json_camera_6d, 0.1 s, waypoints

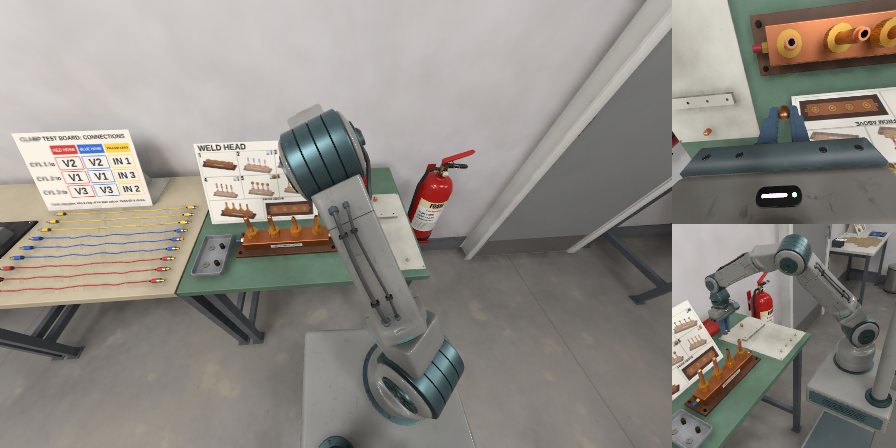R -55 -98 783, 0 64 77, -100 5 -4, 15. Base. Head -2 50. Camera 678, 0 -65 -76
{"arm": {"position": [-0.055, -0.098, 0.783], "rotation": [0.066, 0.764, -0.642, -0.998, 0.052, -0.040], "gripper": 0.015}, "base": [0.000, 0.000, 0.000], "head": [-0.042, 0.866]}

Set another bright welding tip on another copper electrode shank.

{"arm": {"position": [-0.092, -0.084, 0.746], "rotation": [0.053, 0.762, -0.645, -0.999, 0.042, -0.033], "gripper": 0.000}, "base": [0.000, 0.000, -0.001], "head": [-0.041, 0.866]}
